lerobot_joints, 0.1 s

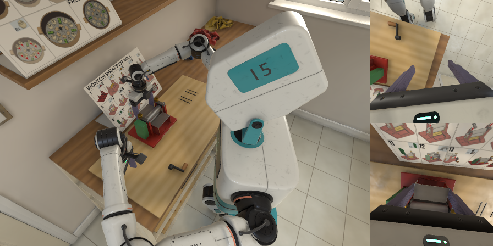R joints -59 135 46 84 -65 73 -129, 518 -332 947, 0 1 -100, -41 -91 0, 104. L joints 108 27 -90 92 -74 97 66, 460 99 1049, 0 0 -100, 0 100 0, 112. Torso joints 353. Base. Camera 213 401 1773, 8 -64 -77, -99 -12 0
{"right_j1.pos": -58.8, "right_j2.pos": 134.9, "right_j3.pos": 46.3, "right_j4.pos": 84.4, "right_j5.pos": -65.2, "right_j6.pos": 73.2, "right_j7.pos": -128.5, "right_grip.pos": 81, "left_j1.pos": 108.0, "left_j2.pos": 26.8, "left_j3.pos": -90.4, "left_j4.pos": 92.2, "left_j5.pos": -73.9, "left_j6.pos": 97.0, "left_j7.pos": 66.2, "left_grip.pos": 87, "t1.pos": 352.9, "forward.pos": 0.0, "left.pos": 0.0, "turn_left.pos": 0.0}

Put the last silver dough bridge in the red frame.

{"right_j1.pos": -58.8, "right_j2.pos": 135.2, "right_j3.pos": 46.0, "right_j4.pos": 84.6, "right_j5.pos": -65.6, "right_j6.pos": 72.9, "right_j7.pos": -128.0, "right_grip.pos": 74, "left_j1.pos": 108.0, "left_j2.pos": 26.9, "left_j3.pos": -90.4, "left_j4.pos": 92.3, "left_j5.pos": -73.9, "left_j6.pos": 97.0, "left_j7.pos": 66.2, "left_grip.pos": 87, "t1.pos": 353.0, "forward.pos": 0.0, "left.pos": 0.0, "turn_left.pos": 0.0}
